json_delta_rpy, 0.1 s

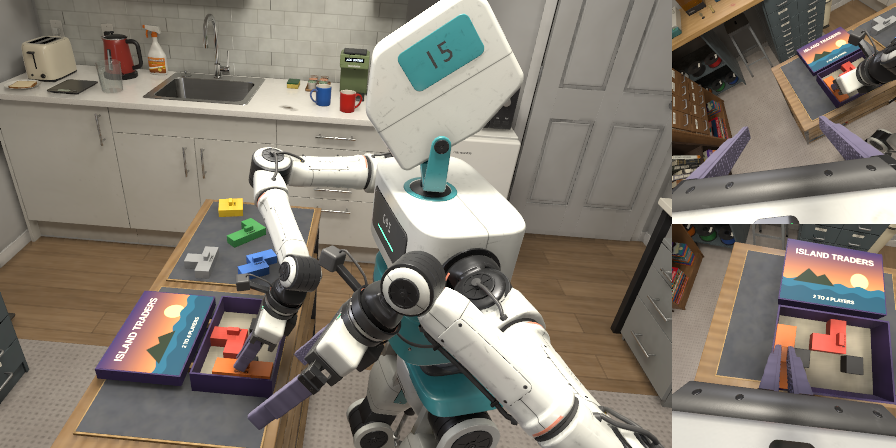R 441 52 84, 43 -12 -90, -27 -96 0, 11. L 386 314 301, 54 -24 -81, -55 -83 -13, 128. Base. Camera 441 796 854, -20 -83 -51, -98 20 5

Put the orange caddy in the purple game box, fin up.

{"right": {"position": {"x": 0.2, "y": 0.1, "z": -2.3}, "grip": 0.00}}
